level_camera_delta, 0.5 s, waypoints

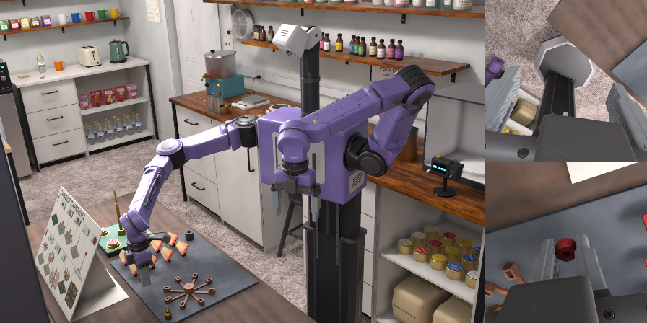R -374 929 1326, 0 100 0, -47 0 88, 22. L 101 630 1163, 0 100 0, -91 0 41, 94. Base. Camera 987, -2 38 93, 100 7 0

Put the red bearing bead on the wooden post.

R425392669500500500496 L500500501500500500500 B500500500
